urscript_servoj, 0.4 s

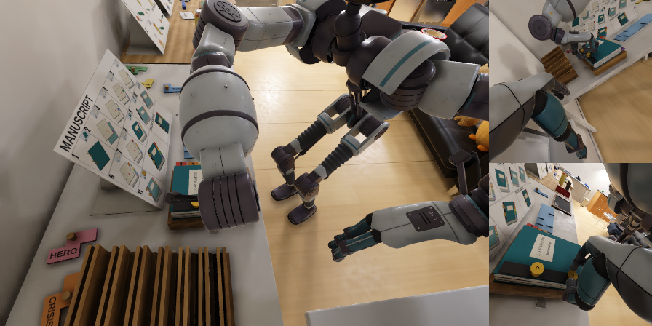R joints 138 -12 -107 62 -56 115 24, 666 217 83, -1 -4 -100, -66 -75 3, 9, tips 24 37 133, 27 75 135, 9 56 78. L joints 97 116 -57 132 106 -49 -5, 475 480 157, 0 0 -100, -92 39 0, 119, tips 22 14 152, 30 -130 154, 6 -130 154. Torso joints 285. Base. Camera 820 481 614, -37 -52 -77, -86 50 8
servoj([2.4040, -0.2175, -1.8668, 1.0772, -0.9819, 2.0081, 0.4173]) # right
rq_move(236) # right
set_thumb([0.024, 0.037, 0.133]) # right
set_index([0.027, 0.075, 0.135]) # right
set_middle([0.009, 0.056, 0.078]) # right
servoj([1.6900, 2.0265, -0.9948, 2.3034, 1.8565, -0.8624, -0.0869]) # left
rq_move(0) # left
set_thumb([0.022, 0.014, 0.152]) # left
set_index([0.030, -0.130, 0.154]) # left
set_middle([0.006, -0.130, 0.154]) # left
set_torso([0.285])
set_base([0.000, 0.000, 0.0000])

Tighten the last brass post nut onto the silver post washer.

servoj([2.2833, -0.0663, -1.6951, 1.0854, -0.8206, 1.7986, 1.1515]) # right
rq_move(255) # right
set_thumb([0.026, 0.048, 0.128]) # right
set_index([0.029, 0.065, 0.130]) # right
set_middle([0.009, 0.055, 0.079]) # right
servoj([1.6901, 2.0261, -0.9923, 2.3044, 1.8563, -0.8637, -0.0845]) # left
set_base([0.000, 0.000, -0.0001])
